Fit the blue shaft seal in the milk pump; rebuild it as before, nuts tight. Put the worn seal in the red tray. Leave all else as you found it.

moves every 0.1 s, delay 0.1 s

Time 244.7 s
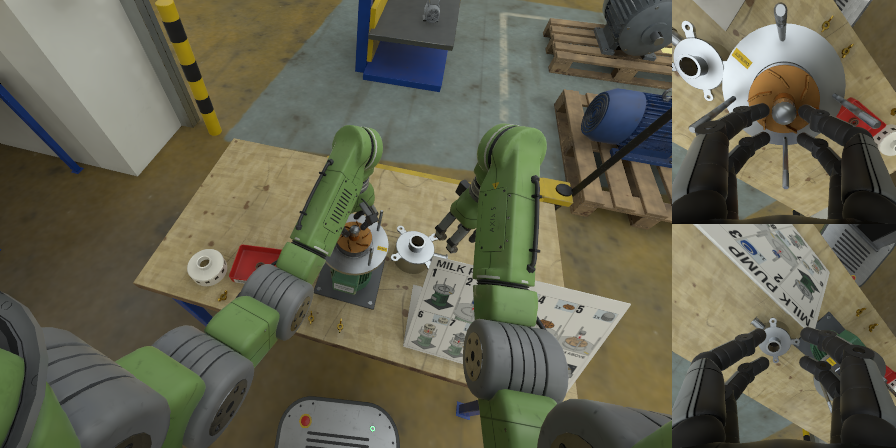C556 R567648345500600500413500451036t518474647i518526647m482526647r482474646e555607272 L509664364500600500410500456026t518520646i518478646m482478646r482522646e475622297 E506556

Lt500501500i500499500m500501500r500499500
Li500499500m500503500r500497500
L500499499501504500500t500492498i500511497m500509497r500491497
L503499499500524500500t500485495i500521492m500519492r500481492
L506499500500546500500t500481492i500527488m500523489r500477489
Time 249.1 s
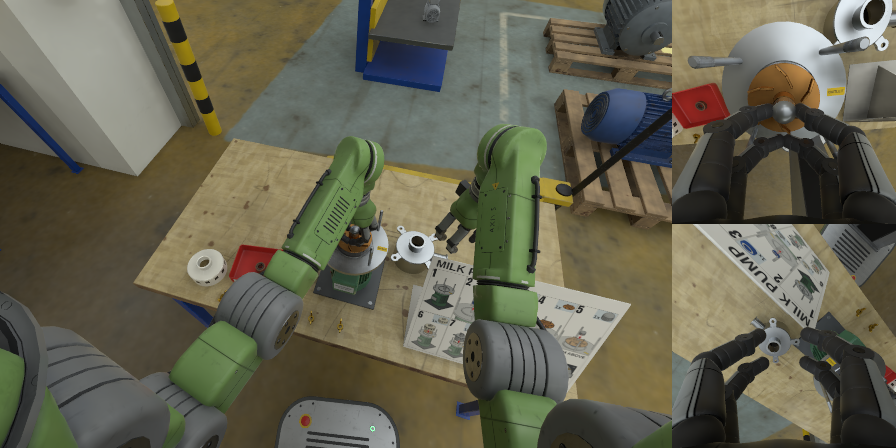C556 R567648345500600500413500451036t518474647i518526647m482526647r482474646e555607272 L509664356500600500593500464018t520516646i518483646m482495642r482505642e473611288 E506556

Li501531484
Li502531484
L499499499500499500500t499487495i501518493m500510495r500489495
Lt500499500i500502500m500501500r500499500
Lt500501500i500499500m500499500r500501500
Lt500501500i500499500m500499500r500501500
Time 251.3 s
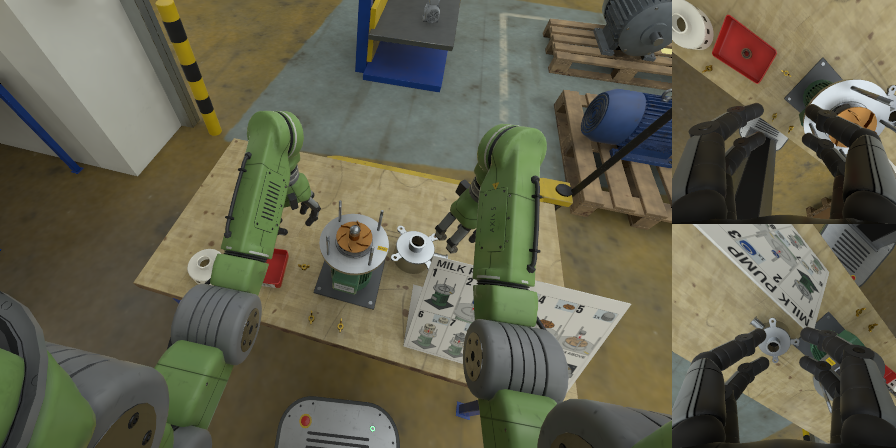C556 R567648345500600500413500451036t518474647i518526647m482526647r482474646e556607272 L471653358501600500587499549044t519530646i518470647m482470646r482530646e459610285 E506556

L441531503500463501500
L442532503500464501500
L443534502500465501500
L444535502500466501500
L445536503500466501500
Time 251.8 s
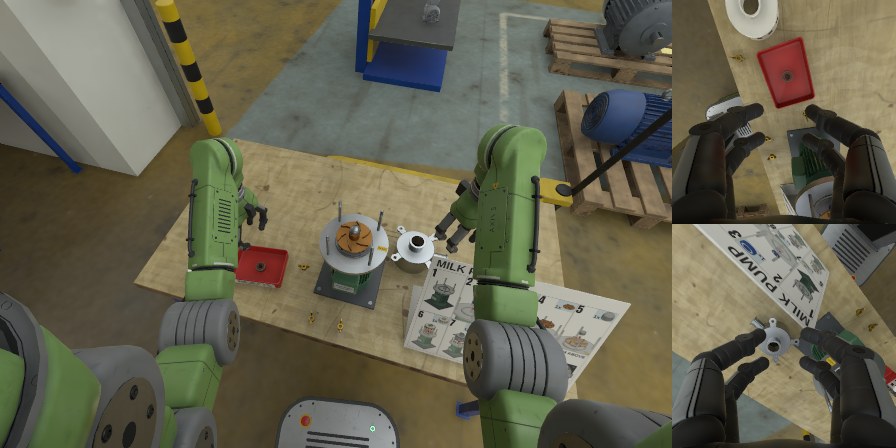C556 R567648345500600500413500451036t518474647i518526647m482526647r482474646e556607272 L441670359501600500539500592044t519530646i518470647m482470646r482530646e449621284 E506556

L445536503501466501500
L445537503501466501500
L445536503501466501500
L448535503501467501500
L452533502501470501500
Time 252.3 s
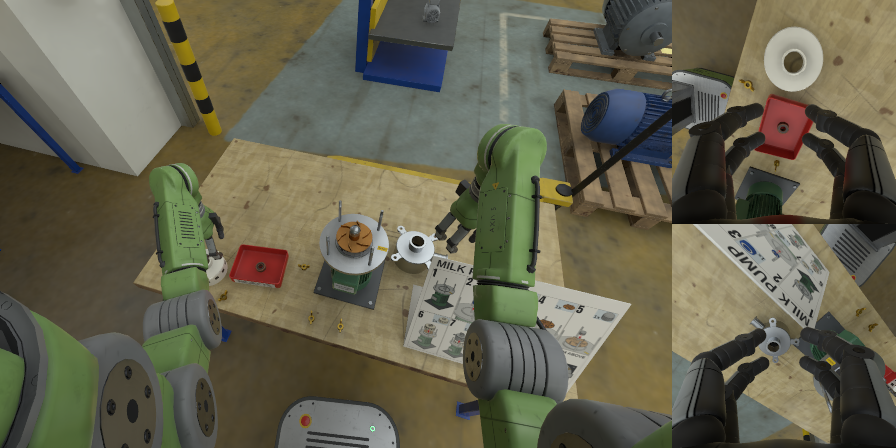C556 R567648345500600500413500451036t518474647i518526647m482526647r482474646e556607272 L412689361501600499479501598044t519530646i518470647m482470646r482530646e439627288 E506556

L462531501501476501500
L477529501501485501500
L490522500501493501500
L497511500
hold
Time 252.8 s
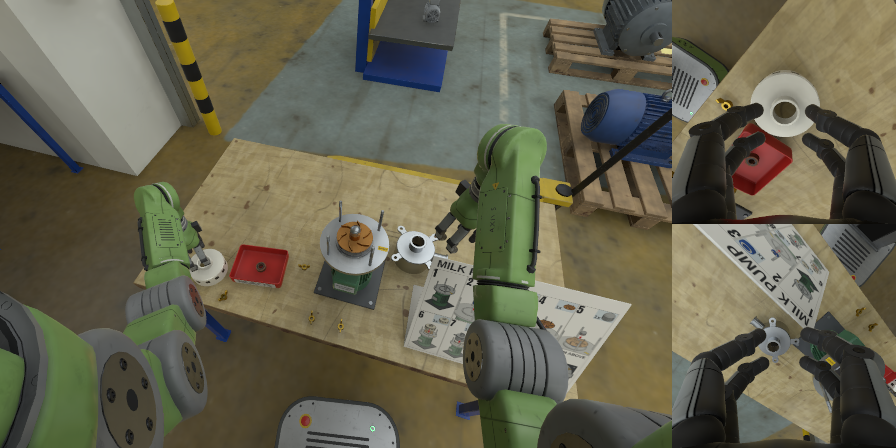C556 R567648345500600500413500451036t518474647i518526647m482526647r482474646e556607272 L398704362501600499451501587044t519530646i518470647m482470646r482530646e431626294 E506556

L501499499501500501500
hold
hold
hold
L501499499
R501500499 L502499499
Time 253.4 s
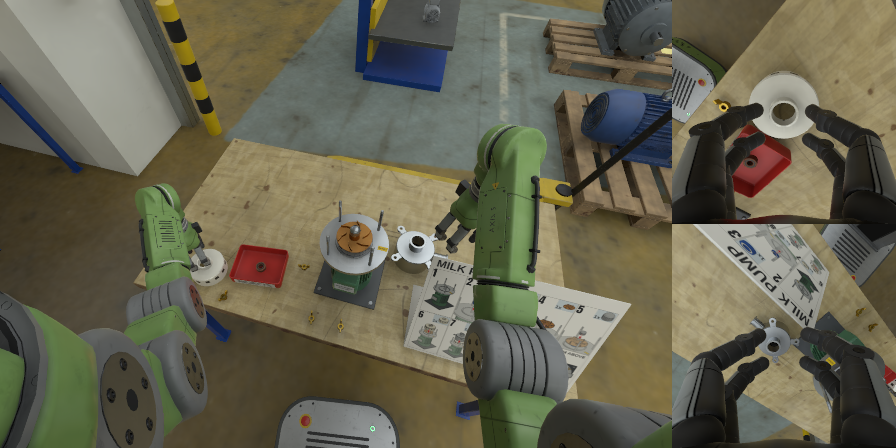C556 R567648345500600500413500451036t518474647i518526647m482526647r482474646e556607272 L398704362500600500451500587044t519530646i518470647m482470646r482530646e431627293 E506556

R502500499 L502499500
hold
hold
hold
L501506498e500508501
L500513498
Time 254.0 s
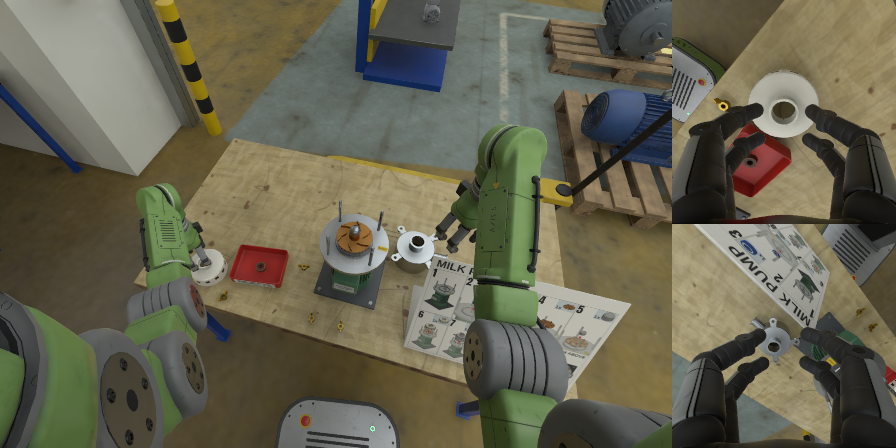C556 R568648345500600500413500451036t518474647i518526647m482526647r482474646e556607272 L398704362500600500451500587044t519530646i518470647m482470646r482530646e431627293 E506556

L500517499
L500516500
L501515499
L501511498
L501505499
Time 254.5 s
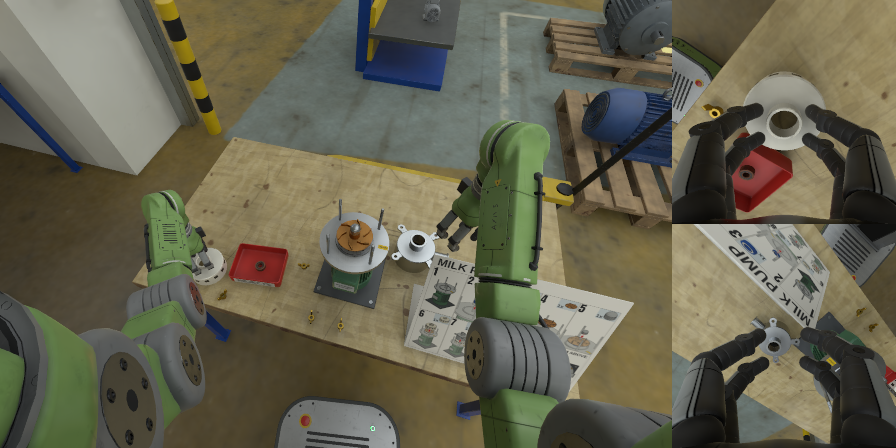C556 R568646345500600500413500451036t518474647i518526647m482526647r482474646e556606272 L398710362500600500451500587044t519530646i518470647m482470646r482530646e431627295 E506556

hold
hold
hold
Rt500495500i500506500m500506500r500494500 L500499499t500495500i500506500m500505500r500495500
Rt500491500i500509500m500509500r500491500 Lt500489500i500511500m500511500r500489500
Lt500488500i500512500m500511500r500489500
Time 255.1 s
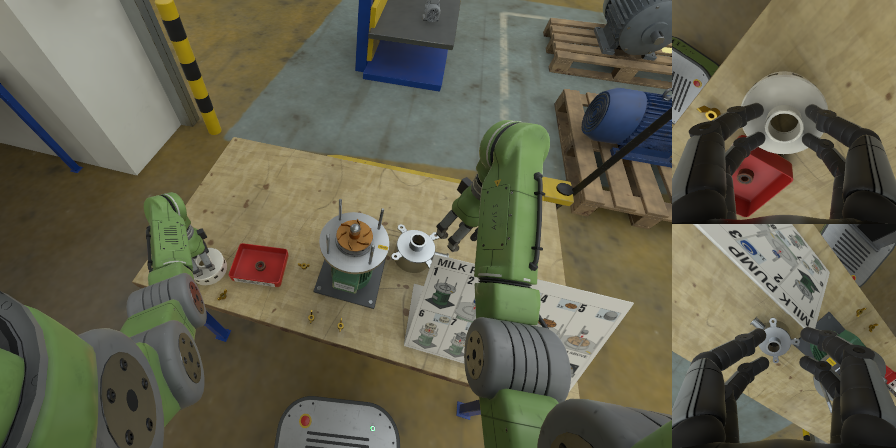C556 R568646345500600500413500451038t518473647i518527647m482527647r482473646e556606272 L398712362500600500451500587042t519529646i518471647m482471646r482529646e431627295 E506556

Rt500496500m500505500 Lt500493500i500507500
Lt500496498i500509497m500509497r500492497
Lt500489495i500518492m500519492r500482493
Lt500486493i500522490m500523490r500478490
Li500520491m500521491r500478491
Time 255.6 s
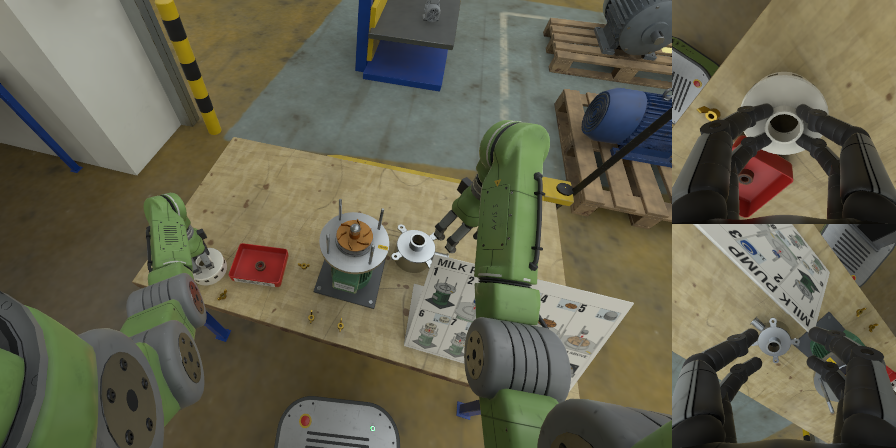C556 R568646345500600500413500451053t518465647i518534647m482535647r482465646e556606272 L398712362500600500451500587022t519519646i518481646m482480646r482521646e431627295 E506556

R499500507 L501490499t499488495i500518492m500520492
R496502521 L502474499i500518493m500521492
R493505537 L507459499t499488495i500520492m500522491r500477491
R490508548 L515448499t499485494i500523490m500525489r500474489
R490513550 L525444499t500483493i500525489m500528487r500471487
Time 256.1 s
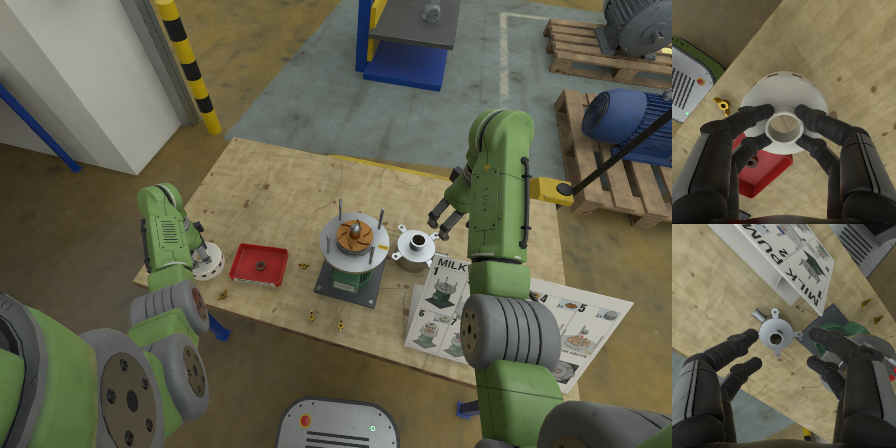C556 R565648356500600499413499451053t518465647i518535647m482535647r482465646e556606281 L400700362499600501451499587020t519518645i518482645m482480646r482521646e433628293 E506556

R491518544 L535444499i500527488m500530486r500470486
R494527532 L542448498
R496536518 L547452497r500469485
R498547508 L551455497
R499556503 L553457497
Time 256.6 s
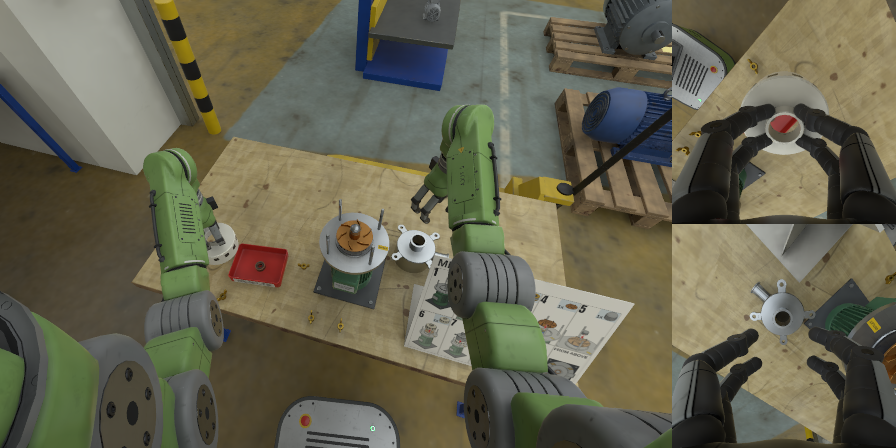C556 R561662374500600498413499451054t518465647i518535647m482535647r482465646e555607297 L420674361499600501451499587018t520517645i518483645m482480645r482521646e441626287 E506556

R500559501 L554459498
R500556500 L555460499
R500547500 L555460499
R500538499 L554460498
R500525499 L555461497
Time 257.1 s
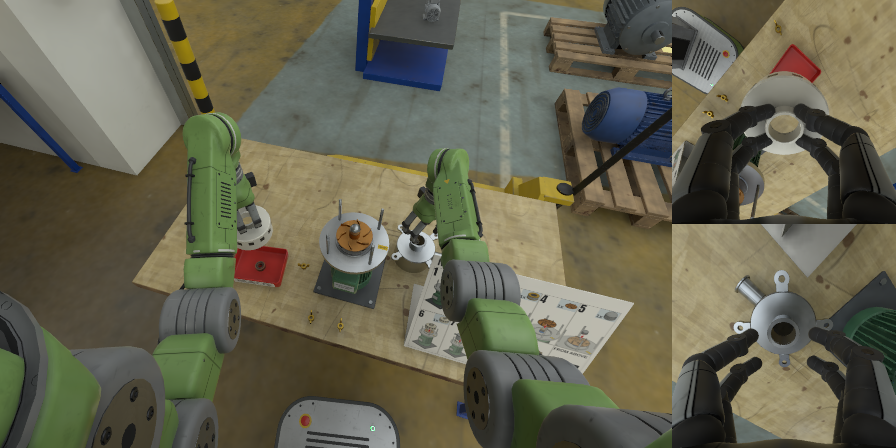C556 R561690375500600498413499451054t518465647i518535647m482535647r482465646e555616299 L447653361499600501451499587018t520517645i518483645m482480645r482521646e450618287 E506556

R500511498 L556462497
L558466497
L560470497
Re500500501 L561474497e523465506
L562479497
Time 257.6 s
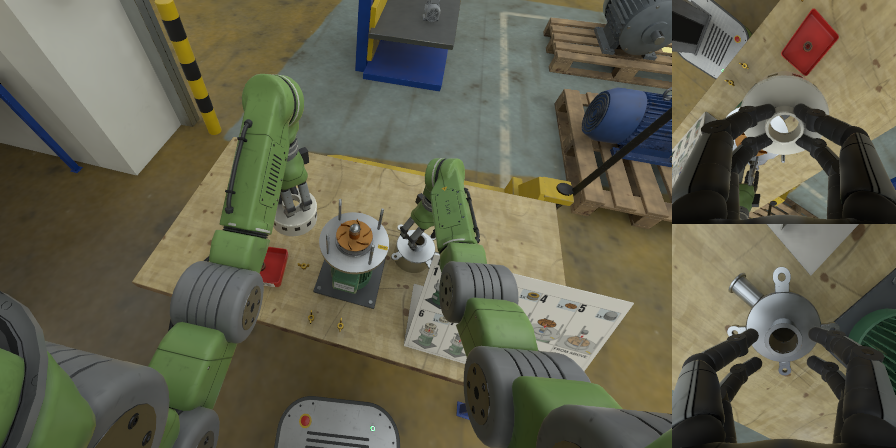C556 R561695375500600500413500451054t518465647i518535647m482535647r482465646e555618299 L477636361499600500451499587018t520517645i518483645m482480645r482521646e460603290 E506556

L562484497t498484493i501526488m501529486r501470486
L560489497
L550496498
L537509497
L522523498i501525488m501529486r501470485
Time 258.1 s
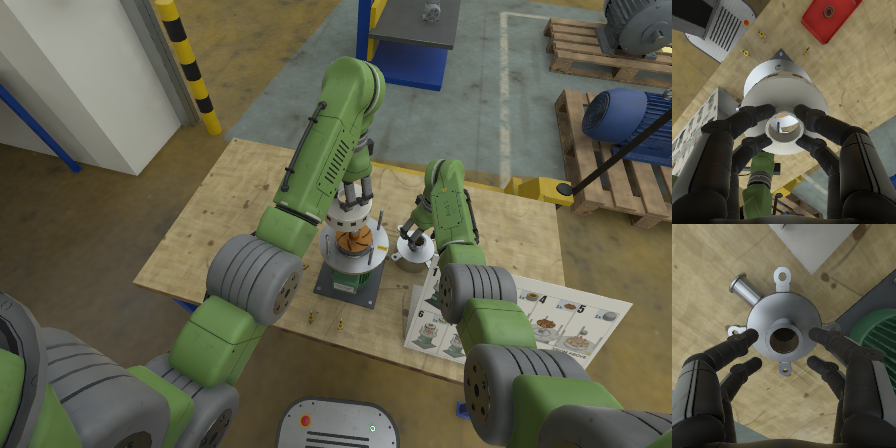C556 R560695375500600500413500451054t518465647i518535647m482535647r482465646e555619299 L507632360499600500451500587018t519517645i518483645m482480645r482521646e473594294 E506556

L509536499
L500540499
R499499499 L497537499
L497526499i501525488m501529486r501470485
Li501525488m501529486r501470485
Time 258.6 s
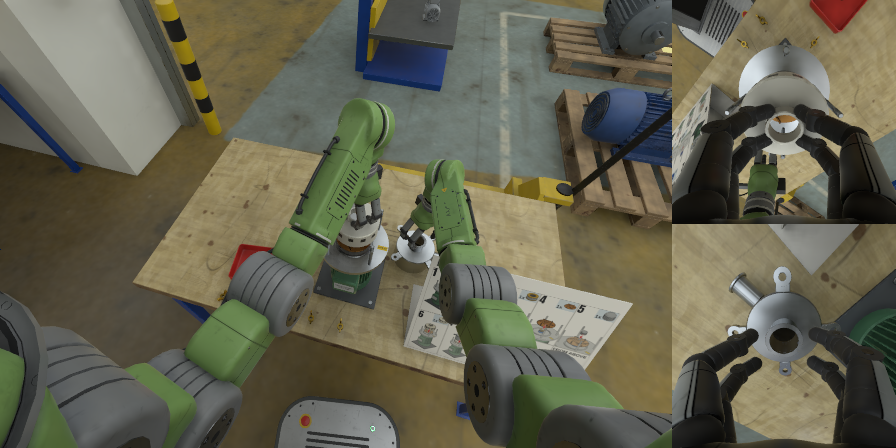C556 R561695375500600500413500451054t518465647i518535647m482535647r482465646e555619299 L511650360499600500451500587019t519517645i518483645m482480645r482521646e476607295 E506556

L499502499i501525488m501529486r501470485
Li501525488m501529486r501470485
L499499498i501525488m501529486r501470485
Li501525488m501529486r501470485
Li501525488m501529486r501470485
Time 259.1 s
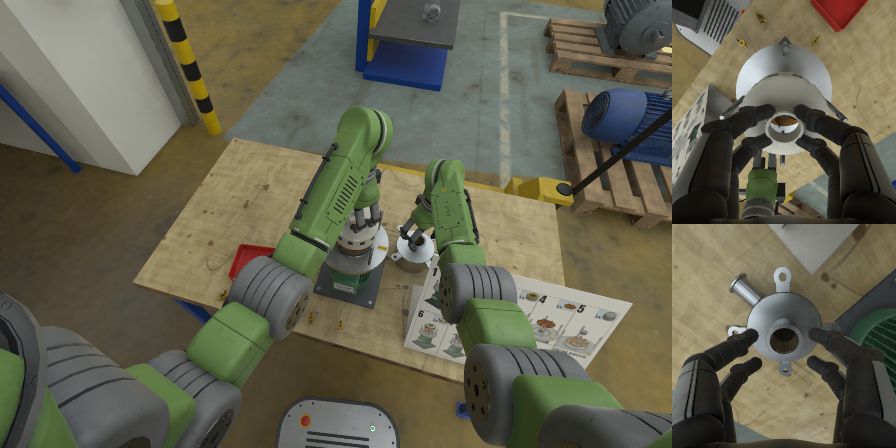C556 R561695375500600500413500451054t518465647i518535647m482535647r482465646e555619299 L511651360500600500451500587019t519517645i518483645m482480645r482521646e476610294 E506556

Li501525488m501529486r501470485
R499498499 Li501525489m501529486r501470485
Li501525489m501529486r501470485
Li501525489m501529486r501470485
R499499498 Li502525489m501529486r501470485
Li502525489m502529486r501470485
R499502498 L499501499i502525489m502529486r502470485
R499504499 L499503499i502525489m502529486r502470485
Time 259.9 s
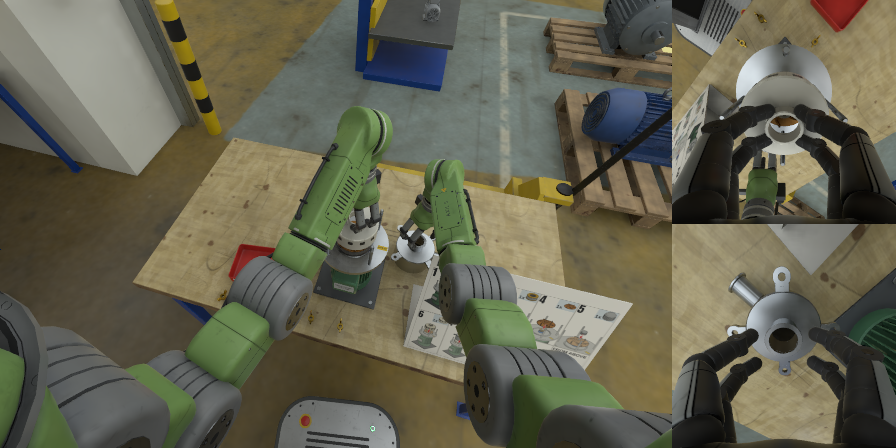C556 R560695375500600500413500451054t518465647i518535647m482535647r482465646e555619299 L511651360500600500451500587019t519517645i518483645m482480645r482521646e476610294 E506556

R499505499 L499504498i502525489m502529486r502470485
R500505499 L499503498i502525489m502529486r502470485
R500505498 L499504498500500499500i502525489m502529486r502470485
R500504498 L499504498i502525489m502529486r502470485
R499504498 L499504498i502525489m502529486r502469485
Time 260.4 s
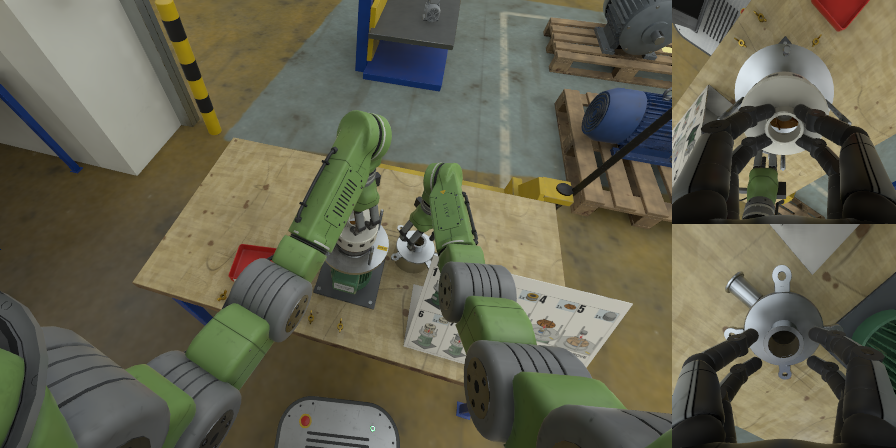C556 R560698375500600500413500451054t518465647i518535647m482535647r482465646e555619299 L511654360500600500451500587019t519517645i518483645m482480645r482521645e475612294 E506556

R499504499 L500504499i502525489m502529486r502469485
R499505499 L500505499i502525489m502529486r502469485
R500505499 L499505499i502525489m502529486r502469485
R500504498 L499504499i502525489m502529486r502469485
R499504498 L499504499i502525489m502529486r502469485
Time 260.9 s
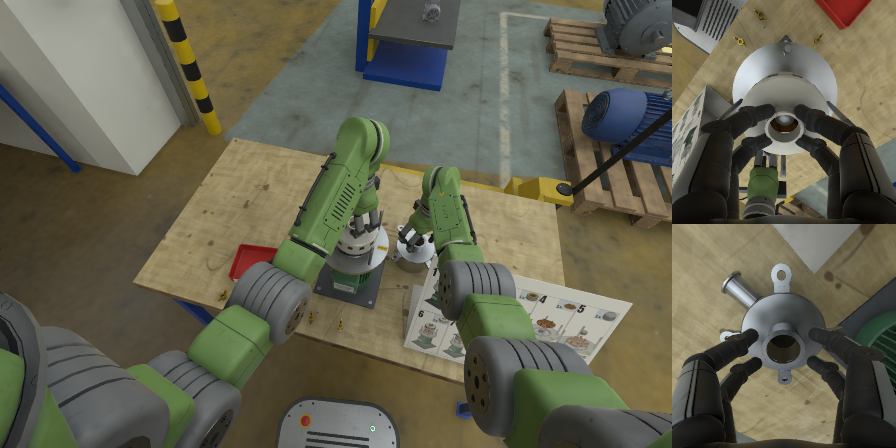C556 R560701375500600500413500451054t518465647i518535647m482535647r482465646e555619300 L511657359500600500451500587019t519517645i518483645m482480645r482521646e475613293 E506556

R499504498 L499505499i502525489m502529486r502469485
R500504499 L499505498i502525489m502529486r502469485
R500503499 L499505498i502525489m502529486r502469485
R499503499 L499505499i502525489m502529486r502469485
R499503498 L499505499i502525489m502529486r502469485
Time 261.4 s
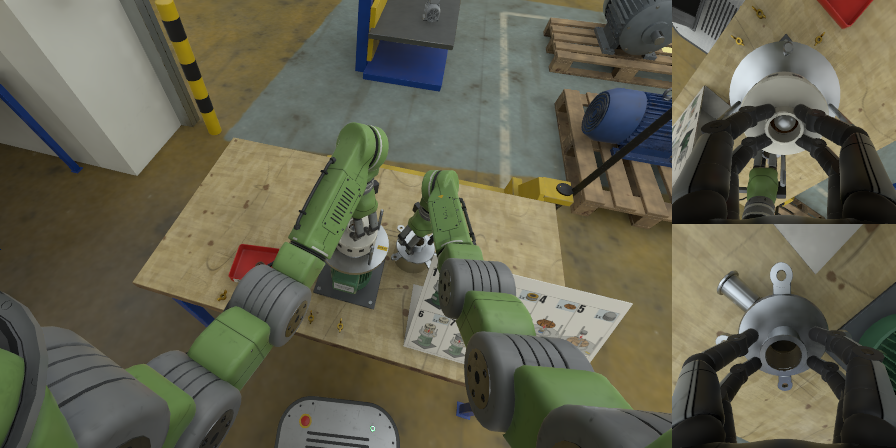C556 R561704375500600500413500451054t518465647i518535647m482535647r482465646e555618301 L511660359501600500451500587019t519517645i518483645m482480645r482521646e475615293 E506556

R499503498 L499504499i502525489m502529486r502469485
L500505498i502525489m502529486r502469485
L500505499i502525489m502529486r502469485
L499503499i502525489m502530486r502469485
Li502525489m502530486r502469485
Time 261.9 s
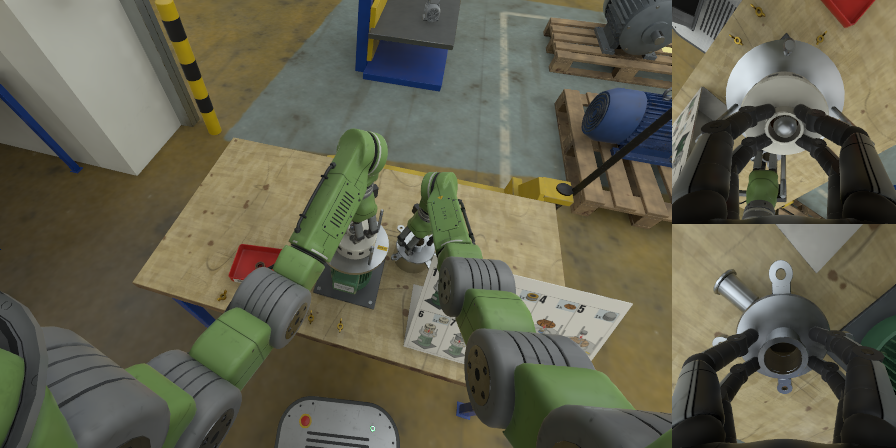C556 R560706375500600500413500451054t518465647i518535647m482535647r482465646e555618302 L511663359500600500451500587019t519517645i518483645m482480645r482521646e475617293 E506556

Li502525489m502530485r502469484
Li502525489m502530485r502469484
Li502525489m502530485r502469484
Rt500506500i500494500m500494500r500505500 Lt499492497i501513495m501516494r501483494
Rt500511500i500489500m500489500r500511500 Lt500501500i500501500m500501500r500500501
Rt500512500i500488500m500488500r500512500 Li500499500m500499500r500501500
Rt500512500i500488500m500488500r500512500 L500501499t500501500i500499500m500499500r500501500
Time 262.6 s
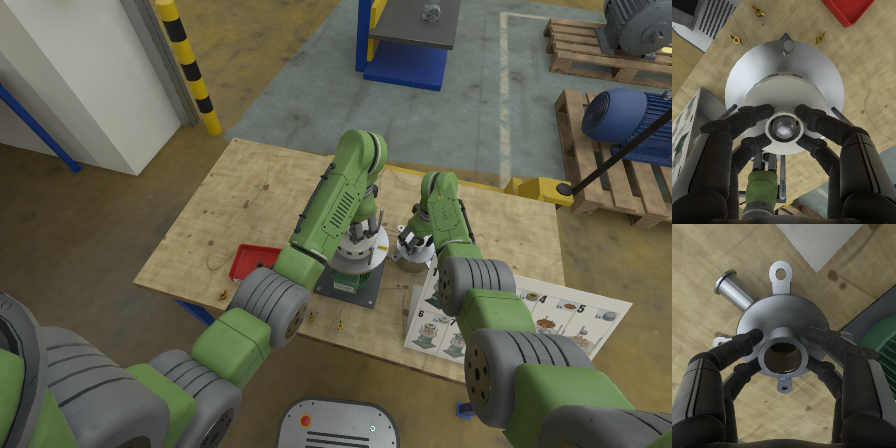C556 R560705375500600500413500451039t518473647i518528647m482528647r482472646e555618302 L511663360501600500451500587022t519519645i518481646m482479646r482522646e475617293 E506556

Rt500505500 Lt500501500i500499500m500499500r500501500
Rt500509497i500488496m500488496r500512496 Lt500502500i500498500m500498500r500502500
Rt500518492i500475488m500476489r500524489 Lt499509500i500491500m500492500r500507500
Rt500525487i500466481m500467482r500534482 Lt499511501i500489500m500491500r500509500
Rt500524488i500468483r500532483 Lt499509501m500494500
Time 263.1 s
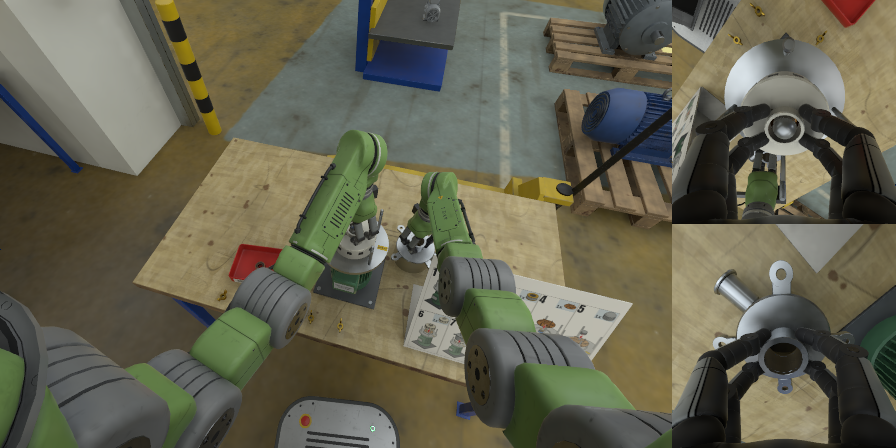C556 R560706375500600500413500451024t519480646i518519646m482519646r482480646e555618302 L511663360500600500451500587033t519525645i518476646m482474646r482527646e475617293 E506556

Rm500469484r500531484 Lt500503501i500496501r500503501
R500489498 L498490498i500500501m500500501
R500474498t499522490 L498475498
R499457500t498525488i500464480m500466481r500535481 L494464497r500498500
R498445500t498528485i500460476m500462477r500539477 L485461495500498500500
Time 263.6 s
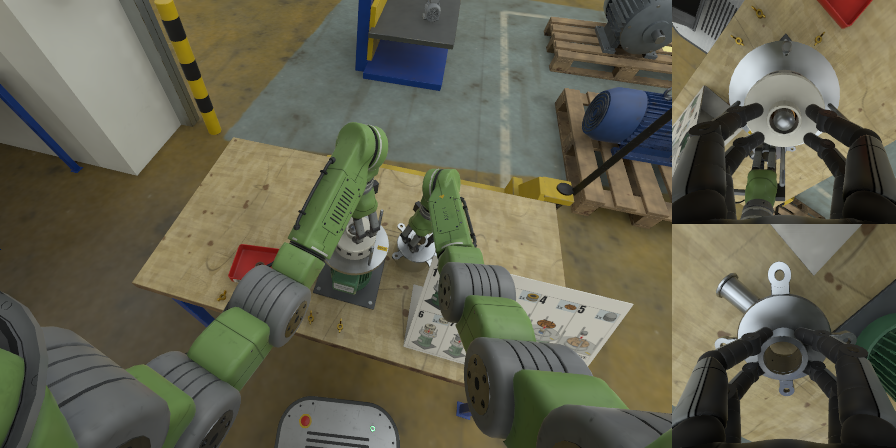C556 R560700374499600500413499451022t520481645i518519646m482518645r482481645e555619299 L510657359501600500451500587044t519530646i518470647m482469647r482532647e475615292 E506556

R497436499t498531483i500457472m500458473r500543473e499495500 L469469492500496500500e486479493
R496435499e499497503 L452480489500493501500e477479484
R495437500e499498505 L441493487499491501500e472487479
R494441499t498530483e499496508 L436502486499490501500e472498478
R494440500e499493509 L435508487499490501500e474505479
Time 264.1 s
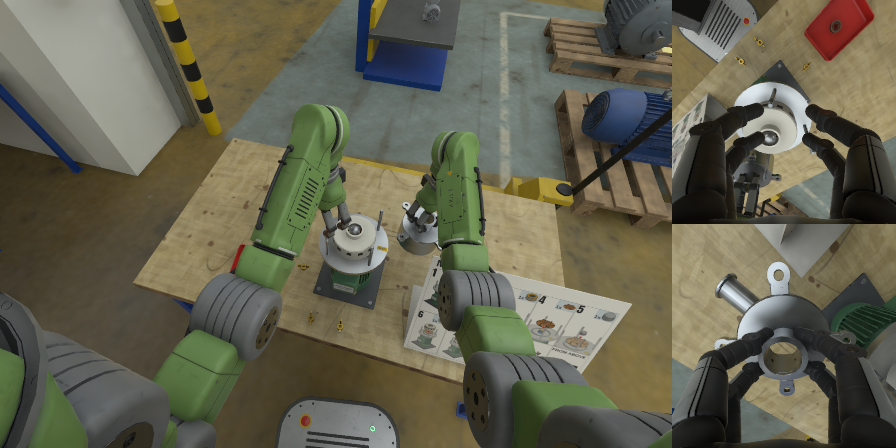C556 R559671374499600500413500451020t520482645i518518645m482518645r482481645e554620297 L490647355501600500441500581044t519530646i518470647m482470647r482530647e466606286 E506556

R494439500 L436511487499490501500
R492439499 L437516486499490501500
R490440497 L439521486500491501500
R485442495 L442529486500491501500
R480445494 L445536487500491501500
